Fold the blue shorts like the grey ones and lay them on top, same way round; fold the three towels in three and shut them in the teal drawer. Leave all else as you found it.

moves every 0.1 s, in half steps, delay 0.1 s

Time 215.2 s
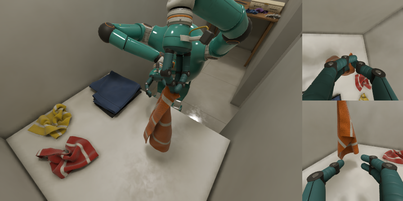C550 R505619363487521403401500513040t500471646i512528646m488528646e445577426 L513562313498581441430457443000t500504644i512502644m488492647e575549376

hold
hold
hold
hold
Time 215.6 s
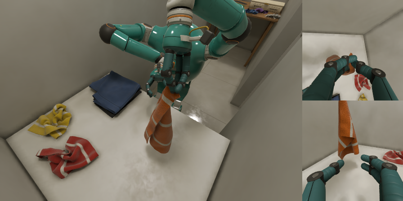C550 R505619363487521403401500513040t500471646i512528646m488528646e445577426 L513562313498581441430457443000t500504644i512502644m488492647e574549376

hold
hold
hold
hold
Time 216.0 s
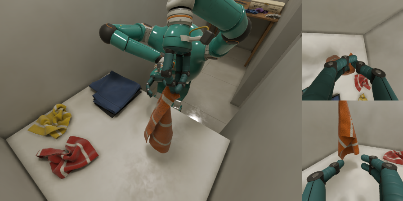C550 R505619363487521403401500513040t500471646i512528646m488528646e445577426 L513562313498581441430457443000t500504644i512502644m488492647e575549376

hold
hold
hold
hold
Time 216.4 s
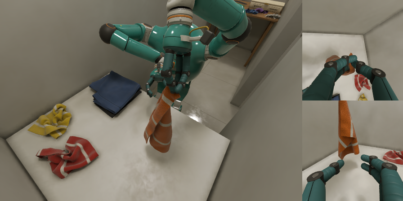C550 R505619363487521403401500513040t500471646i512528646m488528646e445577426 L513562313498581441430457443000t500504644i512502644m488492647e575549376

hold
hold
L499500502501496503500
L499502502501490506500
L499502502501488506500
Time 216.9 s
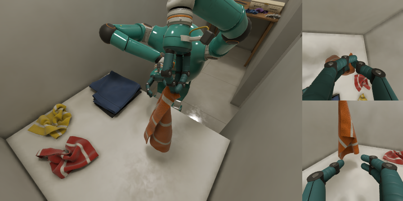C550 R505619363487521403401500513040t500471646i512528646m488528646e445577426 L513562313499581441432456441000t500504644i512502644m488492647e574549376

L500504500501488506500
L500504500500488507500
L502504501500488507500
L501502503500488507500
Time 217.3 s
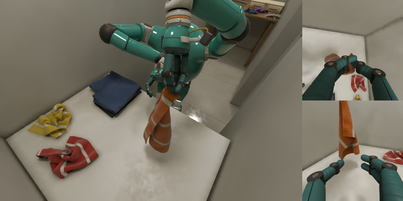C550 R505619363487521403401500513040t500471646i512528646m488528646e445577426 L513563313500581441440453435000t500504644i512502644m488492647e574549376

L499502502500486507500
L499502502500486507500
L502504501501486506500
L502504501502486508500
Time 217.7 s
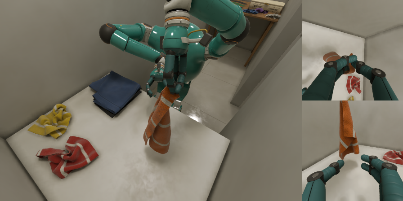C550 R505619363487521403401500513040t500471646i512528646m488528646e445577426 L513563314502581441450450430000t500504644i512502644m488492647e573549376

L499504502502486508500
L499504502500484507500
L499504502500484507500
L499504502500486507500
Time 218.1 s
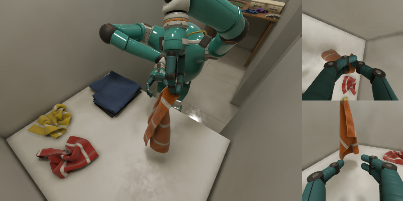C550 R505619363487521403401500513040t500471646i512528646m488528646e445577426 L513564314504581442462447424000t500504644i512502644m488492647e572550376

L501504503500484510500
L501504503500484510500
L502504501500484507500
L499504502500484507500
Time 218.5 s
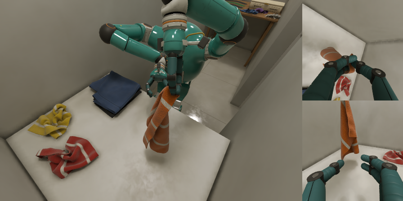C550 R505619363487521403401500513040t500471646i512528646m488528646e445577426 L513565314505581442474445420000t500504644i512502644m488492647e572550376

L499504502502484508500
L499504502502486508500
L499504502500486507500
L501504503499484509500
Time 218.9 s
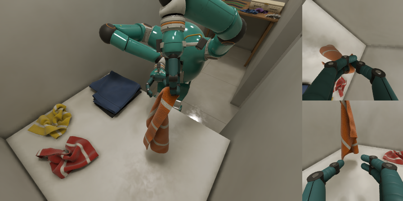C550 R505619363487521403401500513040t500471646i512528646m488528646e445577426 L513566315507582443487444418000t500504644i512502644m488492647e571550376

L502502501500484510500
L500502500502486508500
L499504502500486507500
L499504502500486507500
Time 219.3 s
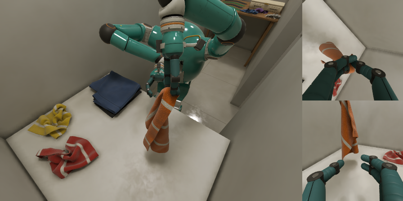C550 R505619363487521403401500513040t500471646i512528646m488528646e445577426 L513567315508582444501444417000t500504644i512502644m488492647e570550376

L502504501500486507500
L501504503501486506500
L499502502501488506500
L499502502500488507500
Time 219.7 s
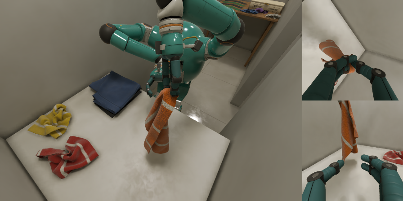C550 R505619363487521403401500513040t500471646i512528646m488528646e445577426 L513568315510583445512444418000t500504644i512502644m488492647e569551376

L502502501500488507500
L502502501501490506500
L500502500501490506500
hold
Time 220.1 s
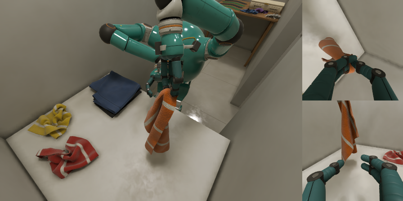C550 R505619363487521403401500513040t500471646i512528646m488528646e445577426 L513568316510583446522445419000t500504644i512502644m488492647e569551376

hold
hold
hold
hold
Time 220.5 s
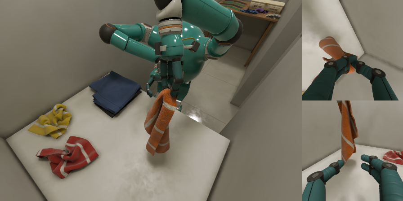C550 R505619363487521403401500513040t500471646i512528646m488528646e445577426 L513568316511584446524445420000t500504644i512502644m488492647e569551376

hold
hold
hold
hold
hold
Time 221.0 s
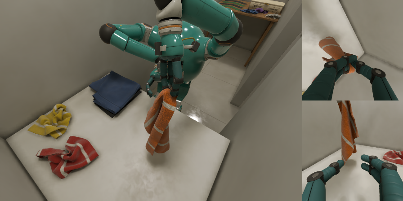C550 R505619363487521403401500513040t500471646i512528646m488528646e445577426 L513568316511584446523445420000t500504644i512502644m488492647e569551376

hold
hold
hold
hold
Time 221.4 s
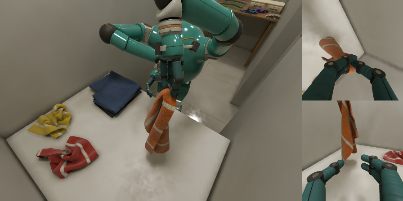C550 R505619363487521403401500513040t500471646i512528646m488528646e445577426 L513568316511584446523445420000t500504644i512502644m488492647e569551376

R499498497t500501500
R494490481t500503499i500499500m500498500
R488482465497502501500t500508498i500495499m500495499
R483476454497504501500t500503499i500498500m500498500e501488506
R485474448499506502500t500507499i500494499m500495499e502482504
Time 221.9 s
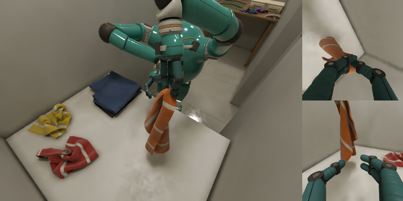C550 R502616356486520403401500515032t500476644i512525646m488525646e444575427 L513568316511584446523445420000t500504644i512502644m488492647e569551376

R484474445499506502500t500497501i500501501m500501501e504490501
R482474444498504499500e504494501
R481472446498504499500t500495501
R482472449497504501500m500501500 L499500502
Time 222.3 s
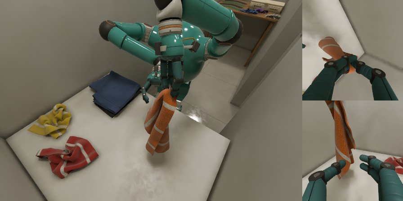C550 R498610344482519404402500519035t500474645i512525647m488525647e446573427 L513568316511584446523445420000t500504644i512502644m488492647e569551376

R486476454497504501500
R487480459497504501500
R493488476
hold
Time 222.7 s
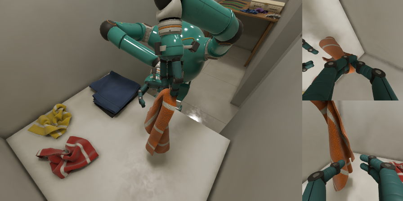C550 R496605335479517404402500521036t500473645i512526647m488526647e447573426 L513568316511584446523445420000t500504644i512502644m488492647e569551376

hold
hold
hold
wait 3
R498502489
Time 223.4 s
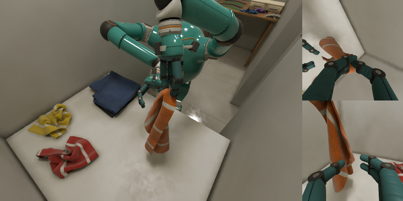C550 R496605335479517404402500521036t500473645i512526647m488526647e447573426 L513568316511584446523445420000t500504644i512502644m488492647e569551376

R494504477
R493506471
R494504469
R493504468e510502492
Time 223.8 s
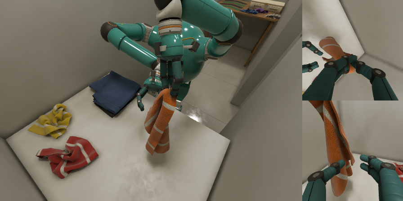C550 R495606330479517404402500521036t500473645i512526647m488526647e448575425 L513568316511584446523445420000t500504644i512502644m488492647e569551376

R493504468
R493504471
R495504475
R496502485
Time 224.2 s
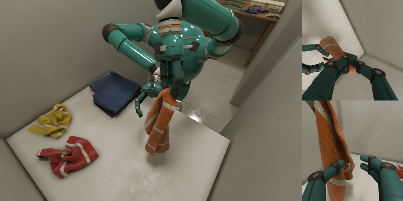C550 R493607324479517404402500521036t500473645i512526647m488526647e450577423 L513568316511584446523445420000t500504644i512502644m488492647e569551376

hold
hold
hold
hold
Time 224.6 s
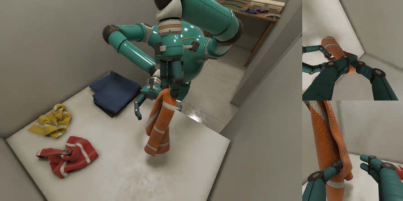C550 R493607322479517404402500521036t500473645i512526647m488526647e450577423 L513568316511584446523445420000t500504644i512502644m488492647e569551376

Rt500505500i500495500m500495500
hold
Ri500495500m500495500
Rt500505500i500494500m500495500
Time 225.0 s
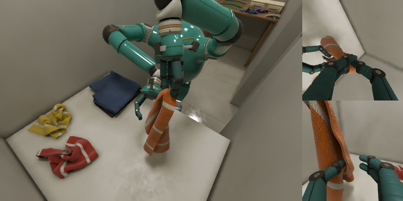C550 R493607322479517404402500521028t500477645i512522647m488522647e450577423 L513568316511584446523445420000t500504644i512502644m488492647e569551376

Ri500495500m500495500
Rt500504500i500494500m500495500
Rt500504500i500494500m500495500
Rt500504500i500494500m500495500
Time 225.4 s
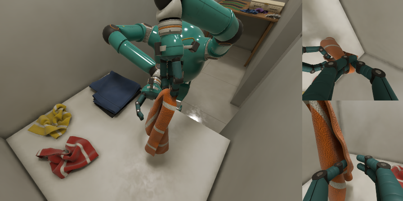C550 R493607322479517404402500521018t500482645i512516647m488517647e450577423 L513568316511584446523445420000t500504644i512502644m488492647e569551376

Rt500504500i500494500m500495500
Rt500504500i500494500m500495500
Rt500504500i500494500m500495500
Rt500504500i500494500m500495500
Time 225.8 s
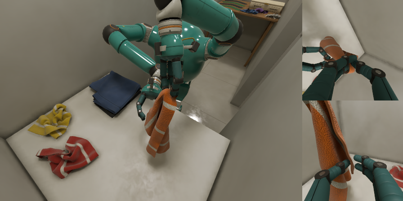C550 R493607322479517404402500521007t500486645i512509647m488511647e450577423 L513568316511584446523445420000t500504644i512502644m488492647e569551376

Rt500504501i500494500m500495500
Rt500505500i500494499m500494500
Rt500506499i500494499m500493499
Rt500502499m500492499
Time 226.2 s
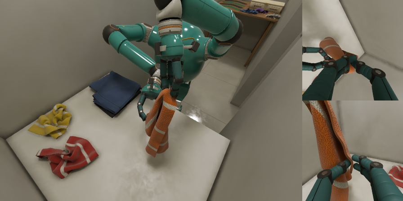C550 R493607322479517404402500521002t500488647i512506648m488508648e450577423 L513568316511584446523445420000t500504644i512502644m488492647e569551376

Rt500511496i500490496m500491496
Rt500522489i500482491m500484491
Rt500532481i500475485m500477486
Rt500532481i500474485m500476486
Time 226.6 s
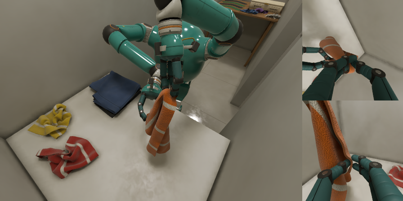C550 R493607322479517404402500521000t500488647i512505648m488506648e450577423 L513568316511584446523445420000t500504644i512502644m488492647e569551376

hold
hold
hold
hold
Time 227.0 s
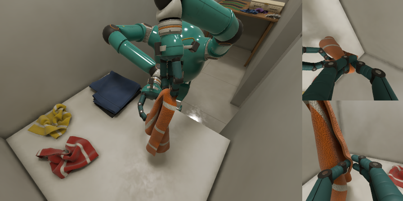C550 R493607322479517404402500521000t500488647i512505648m488506648e450577423 L513568316511584446523445420000t500504644i512502644m488492647e569551376

hold
hold
hold
hold
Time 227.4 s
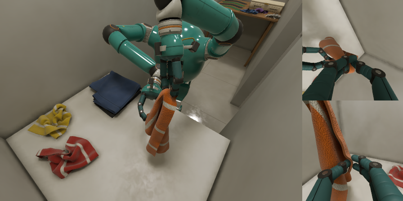C550 R493607322479517404402500521000t500488647i512505648m488506648e450577423 L513568316511584446523445420000t500504644i512502644m488492647e569551376

hold
hold
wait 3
R493494507505498506500 L499500502500504500500
R487490513512496511500 L498502503498508499500
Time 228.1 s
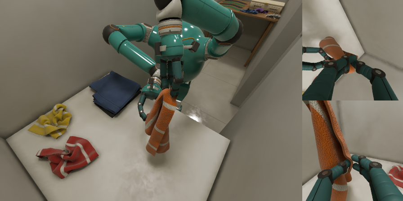C550 R493607323479518404402500521000t500488647i512505648m488506648e449576424 L513569316510584446523445420000t500504644i512502644m488492647e569551376

R483486515515496513500 L498504503499510497500
R482486516516496516500 L498506503499510497500
R480486515516496516500 L497506505499510497500
R480486515516494516500 L497506505499512497500
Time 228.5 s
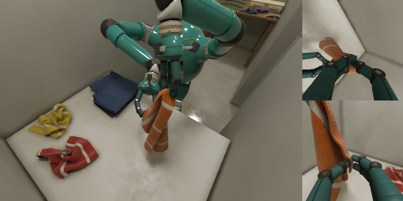C550 R489605326480526406402487517000t500488647i512505648m488506648e447569429 L512570316508583445516444418000t500504644i512502644m488492647e572551375

R480484518518494517500 L497506505499512497500
R480484518519496518500 L497506505499512497500
R482484516519494518500 L495506504502512497500
R479484517519494518500 L497508505502512497500
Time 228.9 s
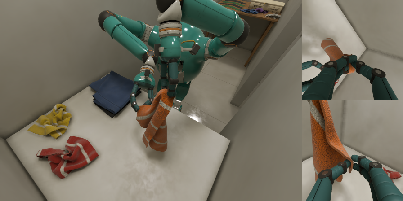C550 R485601330480536409404472510000t500489647i512505648m488506648e445562434 L512571318505583444507444417000t500504644i512502644m488492647e574551374

R480484518519494518500 L495508507499514497500
R480482518519496518500 L495508507499514497500
R482482516519496518500e507468522 L495510507501514496500
R482484516521494519500 L497510505501514496500
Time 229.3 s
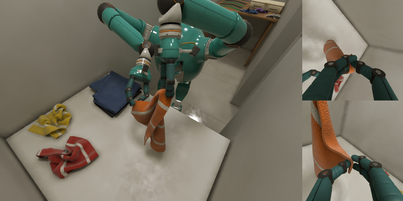C550 R480598334479546414409459501000t500489647i512505648m488506647e446555439 L510573319501583444497444417000t500504644i512502644m488492647e576552373

R482482516521494519500e500484514 L497510505499514497500e513496499
R483482518521494519500e494496508 L495510507499514497500
R483484518520490516500e493496510 L495510507499514497500
R484484516520486516500e493494514 L495510507499512497500
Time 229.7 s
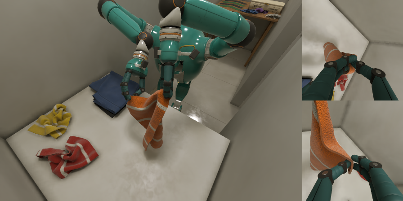C550 R477594338476556421416447488000t500489647i512505648m488506647e445553442 L509575320498583444486444418000t500504644i512502644m488492647e579552372

R484484516520486514500e488502511 L495512507499512497500
R484482516520486514500e484508509 L494512508499514497500
R484486516520484514500 L495512507499512497500
R485486514520484514500 L497512508498512496500
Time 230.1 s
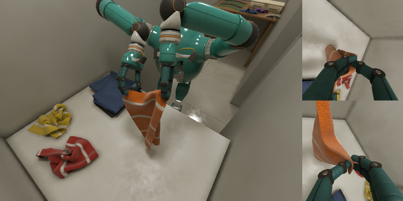C550 R473591342479565427424442470000t500489647i512504648m488505647e443553444 L508578322494583444477444420000t500504644i512502644m488492647e581553371

R487482513518484512500 L497510508498512496500
R488484514518486512500 L497512508499512497500
R488486514518486512500 L495512507499512497500
R491488513518486512500 L495512507499512497500
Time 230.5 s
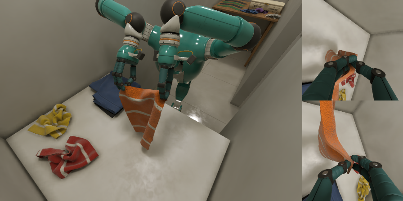C550 R471588346480573435435441453000t500489647i512504648m488505647e443552445 L507580323491582444468444423000t500504643i512502644m488492647e584554370

R491488513517486511500 L495512507499510497500
R492488512517488511500 L497514508499510497500
R490488510515488510500 L497512508499510497500
R493488510515488510500 L495512507501510498500
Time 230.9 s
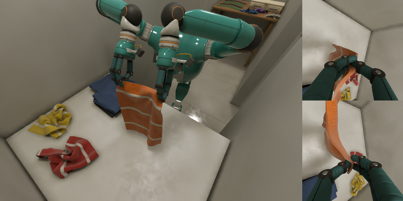C550 R469586349480579443446442439000t500489647i512504648m488505647e444551445 L506583325488582444461445426000t500504643i512502644m488492647e585555369

R493488510515490510500 L497510505501510498500
R494490508513490509500 L498510506499508497500
hold
hold
